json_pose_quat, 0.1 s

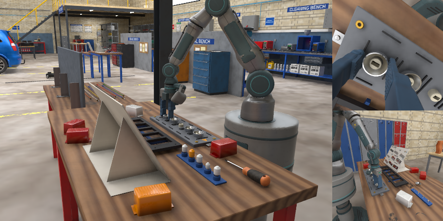R 320 -326 891, 0 -1 -100, -19 98 -1, 45. Base. Camera 1073 883 1301, -50 -83 -25, -86 51 1
{"arm": {"position": [0.320, -0.326, 0.891], "rotation": [0.002, 0.095, -0.995, 0.005], "gripper": 0.045}, "base": [0.000, 0.000, 0.000]}

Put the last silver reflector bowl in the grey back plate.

{"arm": {"position": [0.319, -0.325, 0.891], "gripper": 0.060}}
